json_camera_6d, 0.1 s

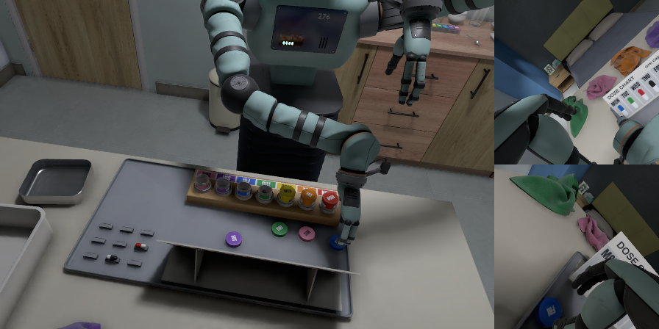R 221 151 806, -8 70 71, -15 69 -70, 45, tips 13 10 104, 18 68 105, 4 68 106. L 279 -150 652, -7 71 70, 0 -70 71, 81, tips 13 10 103, 18 -89 104, 3 -90 105. Base. Camera 721, 7 -71 -70
{"right": {"position": [0.221, 0.151, 0.806], "rotation": [0.985, 0.163, -0.051, -0.152, 0.694, -0.704], "gripper": 0.045, "thumb": [0.013, 0.010, 0.104], "index": [0.018, 0.068, 0.105], "middle": [0.004, 0.068, 0.106]}, "left": {"position": [0.279, -0.150, 0.652], "rotation": [-0.997, -0.050, -0.055, -0.004, -0.704, 0.710], "gripper": 0.081, "thumb": [0.013, 0.010, 0.103], "index": [0.018, -0.089, 0.104], "middle": [0.003, -0.090, 0.105]}, "base": [0.000, 0.000, 0.000]}

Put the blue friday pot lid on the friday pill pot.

{"right": {"position": [0.223, 0.159, 0.808], "rotation": [0.986, 0.156, -0.056, -0.149, 0.688, -0.711], "gripper": 0.046, "thumb": [0.013, 0.010, 0.104], "index": [0.018, 0.068, 0.105], "middle": [0.004, 0.069, 0.106]}, "left": {"position": [0.278, -0.150, 0.652], "rotation": [-0.997, -0.049, -0.053, -0.003, -0.704, 0.710], "gripper": 0.081, "thumb": [0.013, 0.010, 0.103], "index": [0.018, -0.089, 0.104], "middle": [0.003, -0.090, 0.105]}, "base": [0.000, 0.000, 0.000]}
